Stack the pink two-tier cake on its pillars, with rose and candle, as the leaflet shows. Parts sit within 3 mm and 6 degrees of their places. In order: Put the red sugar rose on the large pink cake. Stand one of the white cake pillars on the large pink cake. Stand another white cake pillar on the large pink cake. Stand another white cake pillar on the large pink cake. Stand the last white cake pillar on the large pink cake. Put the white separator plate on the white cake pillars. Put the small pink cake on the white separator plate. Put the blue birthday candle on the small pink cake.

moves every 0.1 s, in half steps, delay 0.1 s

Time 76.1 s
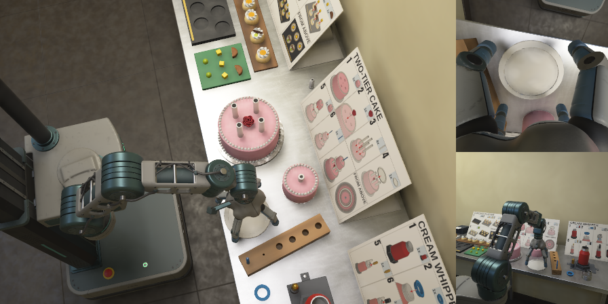C567 R486850353500600500538500592157t500412657i589500657m500588658r412500658e420758347

R500512500
R500526500
R499534498
R499534498
R500528500
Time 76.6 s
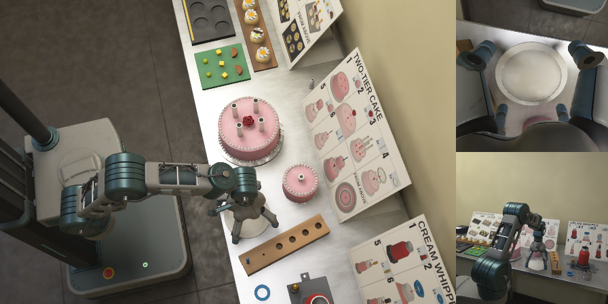C567 R486856353500600500538500592157t500412657i589500657m500588658r412500658e421759347

R500522500
R500512500
R500504500
hold
hold
Rt500513500i487500500m500488500r511500500
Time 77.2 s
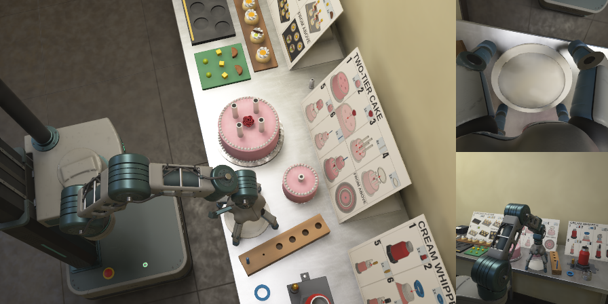C567 R486860353500600500538500592157t500412657i589500657m500588658r412500658e423761347

hold
Rt500512500i488500500m500489500r511500500
Rt500499500i490500500m500490500r510500500
Rt500504501i496500501m500495501r503500501
Rt500511501i486500502m500486502r512500502
Rt500519501i476500502m500477502r523500502
Rt500519501i473500501m500473502r526500502
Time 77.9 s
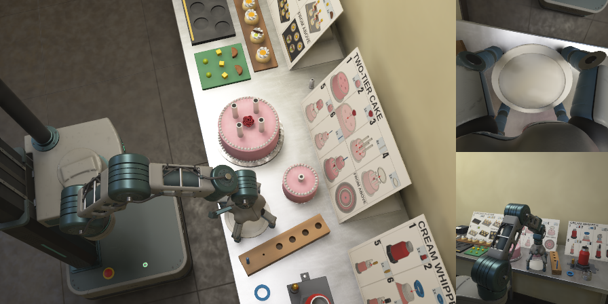C567 R486860353500600500538500592134t500425657i576500658m500578658r422500658e423761347

hold
hold
R500480500
R500456500
R499432504500504500500
R500418511498508501500
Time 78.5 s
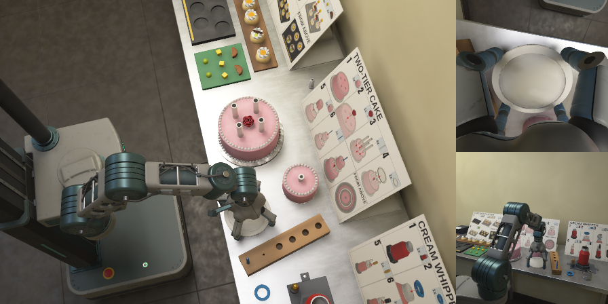C567 R486853353500600500538500592133t500425657i575500658m500577658r423500658e421759347

R500408523498510501500
R501404538501512502500
R502410552501512502500
R503420567500512500500e498494524
R504430580500512500500
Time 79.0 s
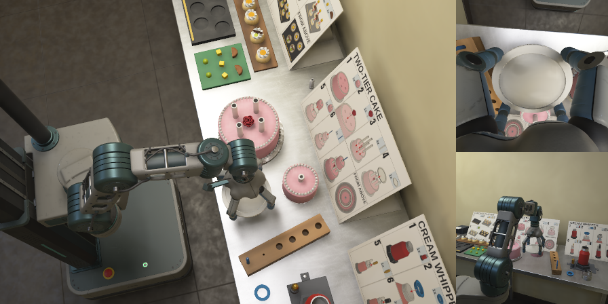C567 R487829362500600500548500588133t500425657i575500658m500577658r423500658e416753350

R502442587501512502500
R505454594501512502500
R504462599500514500500
R503468601500514500500
R504476605500512500500
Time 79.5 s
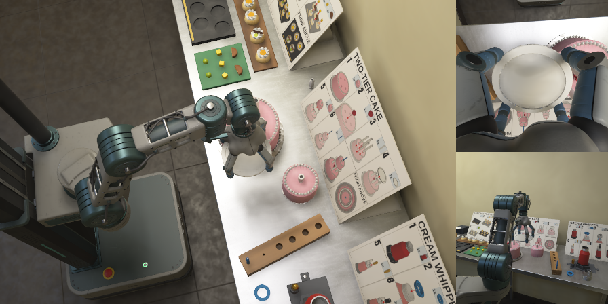C567 R487815387500600500559500581133t500425657i575500658m500577658r423500658e419752360

R504486605500512500500
R502492604500512500500
R503500597500510500500
R504508586502510499500
R502520557
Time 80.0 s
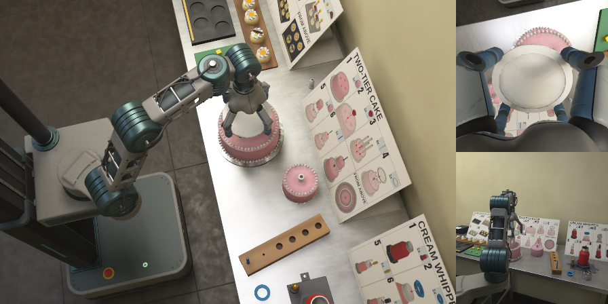C567 R488813415500600499567501574133t500425657i575500658m500577658r423500658e427754376

R501526525502502499500
R502518506
hold
R500500500500500500500
hold
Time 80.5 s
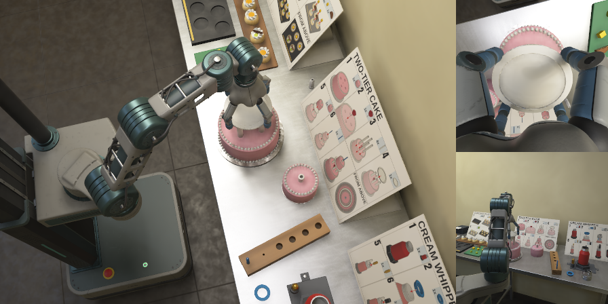C567 R488817421500600500569500572133t500425657i575500658m500577658r423500658e429757380

hold
R497508499
R497516497502500499500
R497518497
R499514498
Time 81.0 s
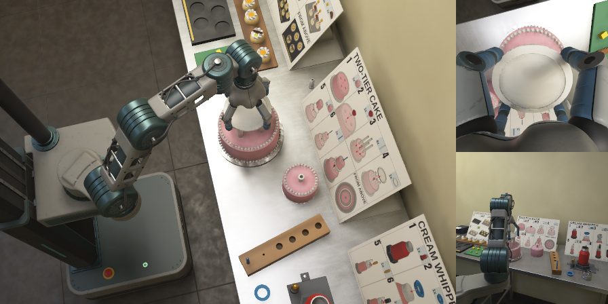C567 R488820420500600500569500572133t500425657i575500658m500577658r423500658e429757379

hold
hold
hold
R500506500
R500512500
hold
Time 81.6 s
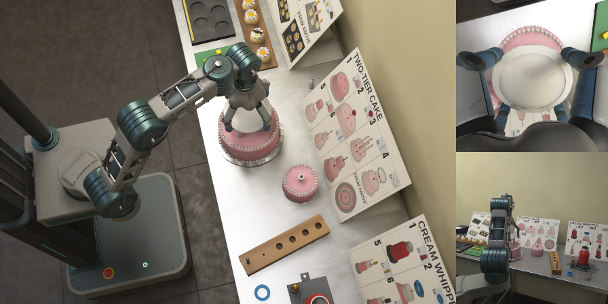C567 R488822420500600501569500572133t500425657i575500658m500577658r423500658e429757378

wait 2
Rt500509501i487500502m500486502r512500502
Rt500501500i499500500m500501500r499500500
R500500500t500498500i502500500m500502500r498500500
Rt500496500i504500500m500504500r496500500
Rt500488500i510500500m500510500r490500500
Rt500489500i510500500r490500500
Rt500493500i506500500m500504500r496500500
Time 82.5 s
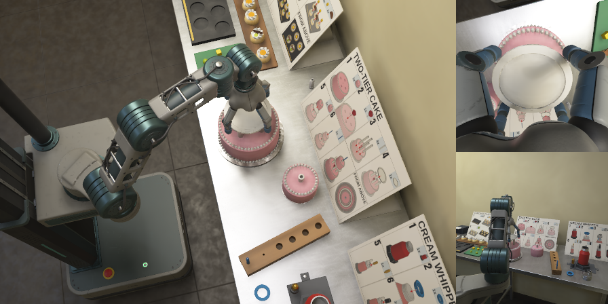C567 R488823420500600501569500572145t500419657i581500658m500583658r417500658e429757378

Rt500499500
Rt500501500
Rr500500499
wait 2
R500480500t500512500i489500500m500489500r511500500
R501460497i488500500r512500500
R513444484t500512500i489500500m500490500r512500500
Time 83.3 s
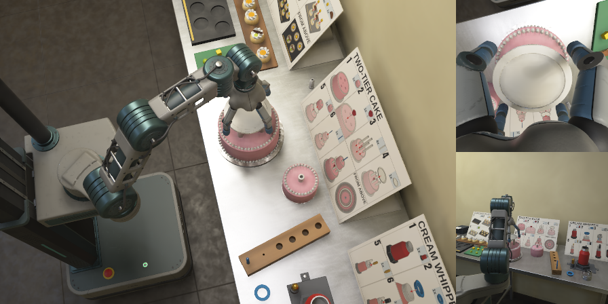C567 R488821420500600501569500572150t500416658i585500658m500585658r415500658e429757378

R528438466t500505500i496500500m500497500r504500500e509480501
R547452447498498501500i496500500m500497500r503500500e515482505
R559474434m500497500r502500500e528504500
R566490425500498500500e541520489
R569504420t500503500i497500500m500498500r504500500e547524483
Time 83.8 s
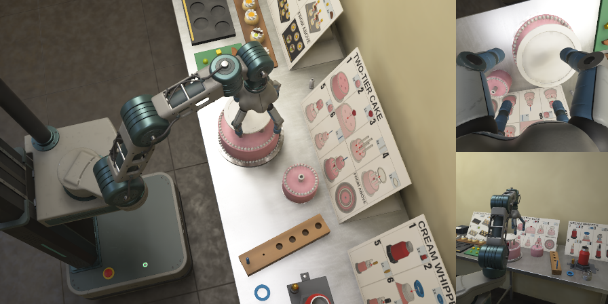C567 R497808410500600500568500573128t500427658i573500658m500575658r426500658e432754379

R569516421t500507501i491500501m500492501r510500501e549526482
R568528424500498500500t500499500i500500499m500499500r500500499e550528484
R564542425t500497500r497500500e548528485
R559552429i505500499m500503499e542528487
R552566438499498498500e536530481
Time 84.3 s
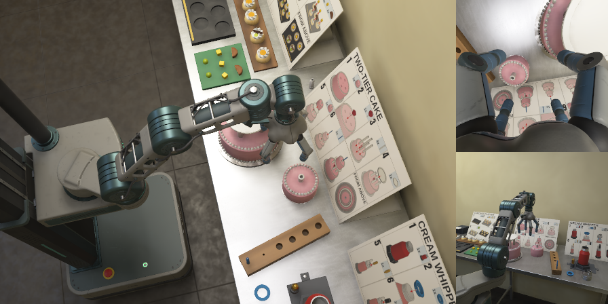C567 R515813389499600501567500574123t500429658i570500657m500571658r430500657e446761376

R545580447e533538469
R532586460e522526473
R521580475
R511564490499498498500
R506544493
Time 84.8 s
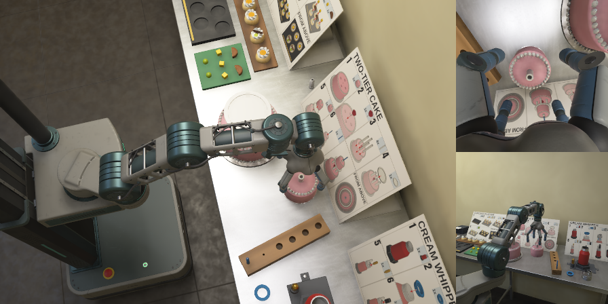C567 R525833377499600500566500575126t500427658i573500657m500573658r427500658e454770370

R502522495
hold
hold
hold
R498518501
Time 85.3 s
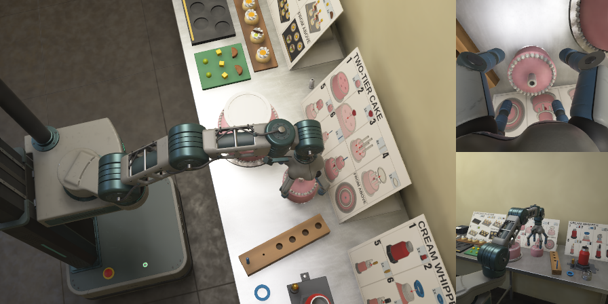C567 R526839376500600500566500575126t500427658i573500657m500573658r427500658e454771370

R498536501
R500546500
R500548500
R500542500
R500534500
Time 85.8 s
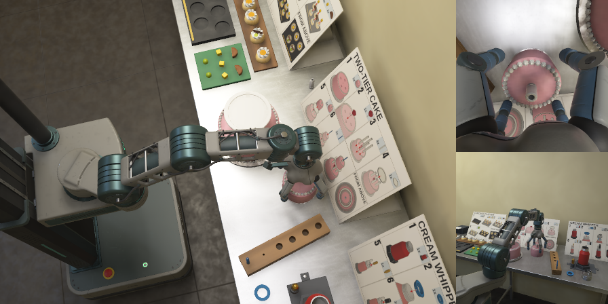C567 R526850376500600500566500575126t500427658i573500657m500573658r427500658e455772369

R500520500
hold
hold
hold
Rt500505500i493500500m500494500r505500500
Rt500511500i487500500m500488500r511500500
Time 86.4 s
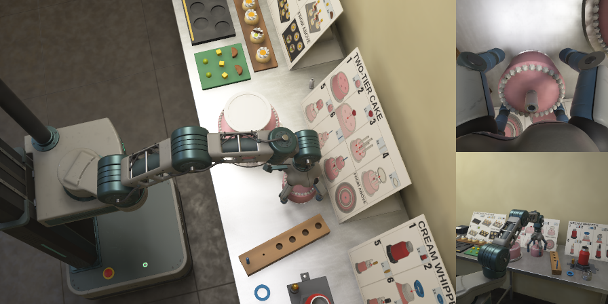C567 R526853376500600500566500575126t500428658i572500657m500573658r427500658e456773369

Rt500511500i487500500r511500500
Rt500511500i488500500m500489500r511500500
Rt500511500i490500500m500488500r511500500
Rt500500499i499500500m500501500r499500500
Rt500502500i495500500m500495500r505500500
Rt500505499i490500499m500490499r510500499
Rm500489499r511500499
Ri490500499
hold
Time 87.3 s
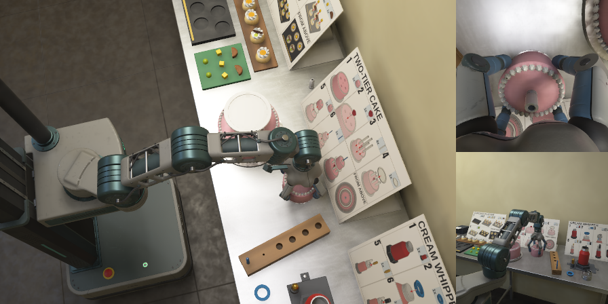C567 R526853376500600500566500575100t500441657i558500657m500560658r439500658e456773369

hold
R500478500t500505500
R500458500
R499436503
R497422503500498500500
R492408507500494500500
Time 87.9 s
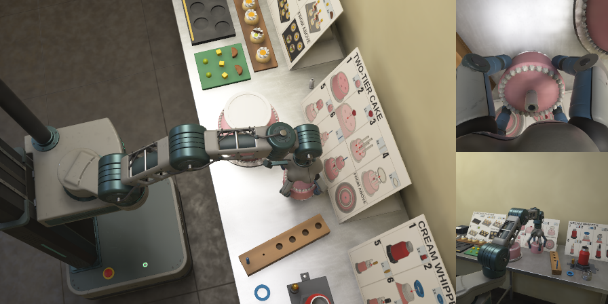C567 R526843376500600500565500576099t500441657i557500657m500560657r439500657e455771370

R487402516500492500500
R477402525500492500500
R471406536501492502500e479468529
R460414547499492503500e469462537
R453426558500490500500e462458537
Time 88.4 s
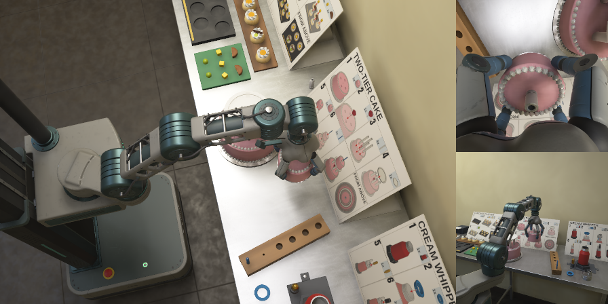C567 R520818382500600500560500580098t500442657i556500657m500559657r440500657e450764374

R444438563500490500500e454458536
R439446567501492502500e453464534
R438460574499492503500e452468530
R434470577498490501500e450472527
R433480578500490500500
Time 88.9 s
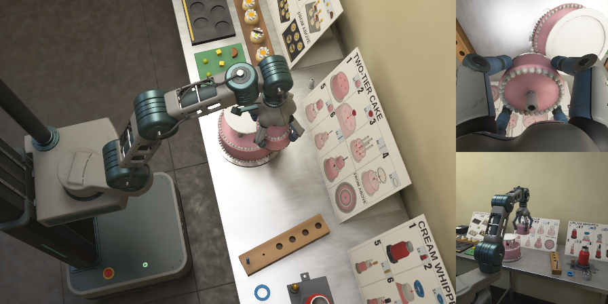C567 R505804401500600500553500585097t500442657i556500657m500559657r441500657e437753383

R433490578501492502500r507500500
R439506573501492502500
R448518562500492500500
R466526536e483494500
R485528516e497500492
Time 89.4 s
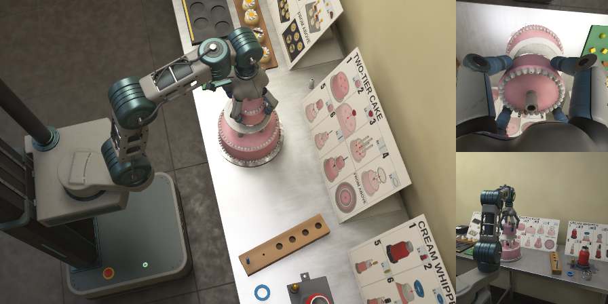C567 R489805420500600500546500589096t500443657i555500657m500558657r442500658e424748388

R497518503
R500504500501498502500
hold
R501498497500500500500
Rm499493500
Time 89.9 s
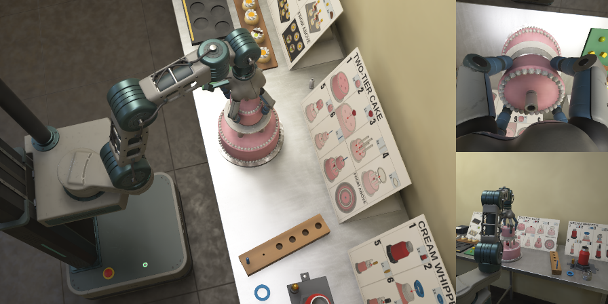C567 R488809420500600500546500589096t500443657i555500657m500558657r442500658e424748387

Rm499493500
Rm499493500
R500504500
R500512500m499493499
R500514500m499493499
R500510500m499493499
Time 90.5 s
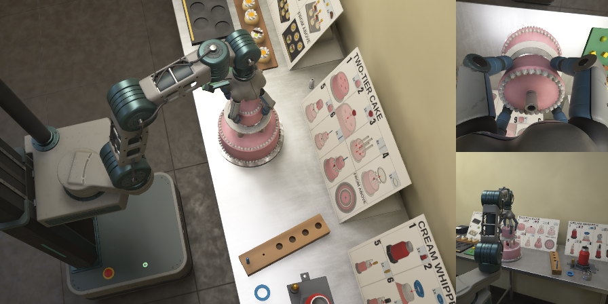C567 R488810421500600500546500589095t500443657i555500657m500558658r442500658e424748387

hold
Rm499494500
Rm499494500
Rm499494500
R500498500m499493499
R500500500m499493499
Rm499493499
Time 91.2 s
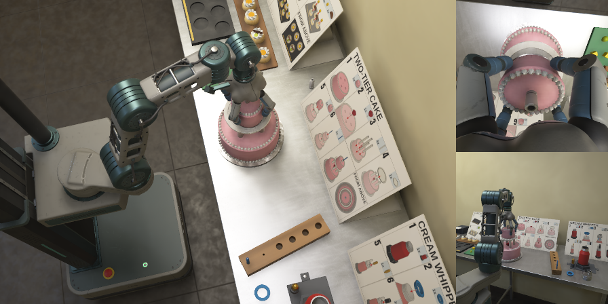C567 R488812421500600500546500589095t500443657i554500657m500557658r442500658e424748387

Rm499494500
Rm499494500
Rm499494500
Rm499493499
R500502500i496500500m499495500r504500500
Rt500501500i499500500m500498500r501500500
Rt500499500i501500500m500501500r499500500
Rt500496500i503500500m500503500r497500500
Rt500495500i505500500m500505500r495500500
Rt500484500i519500500m500516500r484500500
Rt500487500i517500500m500514500r486500500
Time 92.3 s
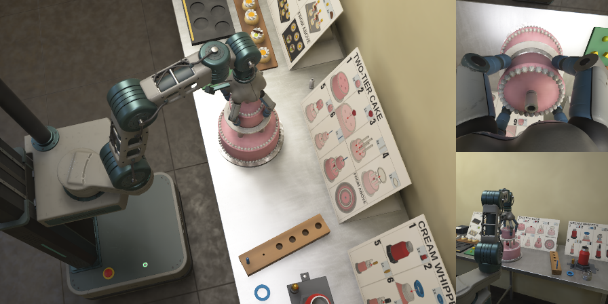C567 R488812421500600500546500589104t500439658i559500657m500562658r438500658e424748387

Ri511500500m500509500r492500500
Rt500498500m500502500
hold
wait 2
R497480499
R493458498
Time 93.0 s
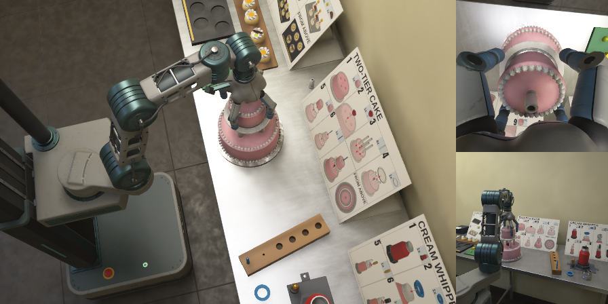C567 R488812421500600500546500589126t500427658i573500658m500573658r427500658e424748387

R490440497
R490432495
R492440496
R495458498500500500500
R497480499
